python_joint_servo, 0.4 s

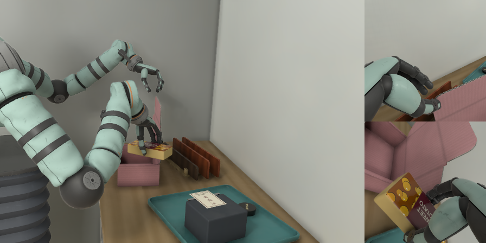R joints 26 31 -22 126 63 -109 43, 439 -153 1015, 15 -13 -98, 83 56 6, 52, tips 13 8 105, 18 72 106, 3 73 105. L joints 49 27 -7 88 91 -93 47, 572 108 1143, -9 -58 -81, -93 35 -14, 18, tips 13 -23 105, 18 -55 106, 4 -54 105. Torso joints 341. Base. Camera -22 -1098 1371, 50 83 -25, 86 -50 5
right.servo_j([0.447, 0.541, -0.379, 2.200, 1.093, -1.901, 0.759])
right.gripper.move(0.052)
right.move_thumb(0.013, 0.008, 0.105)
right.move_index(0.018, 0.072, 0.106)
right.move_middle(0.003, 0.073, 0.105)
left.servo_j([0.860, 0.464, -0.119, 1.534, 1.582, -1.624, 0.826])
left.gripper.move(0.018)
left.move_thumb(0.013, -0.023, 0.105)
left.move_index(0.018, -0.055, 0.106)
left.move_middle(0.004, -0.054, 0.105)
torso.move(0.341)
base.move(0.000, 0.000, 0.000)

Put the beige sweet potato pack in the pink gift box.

right.servo_j([0.601, 0.128, -0.619, 2.112, 0.955, -2.591, 1.564])
right.gripper.move(0.037)
right.move_thumb(0.014, 0.020, 0.104)
right.move_index(0.018, 0.066, 0.106)
right.move_middle(0.003, 0.067, 0.104)
left.servo_j([0.860, 0.465, -0.119, 1.536, 1.582, -1.625, 0.828])
left.move_thumb(0.013, -0.024, 0.105)
left.move_index(0.018, -0.054, 0.106)
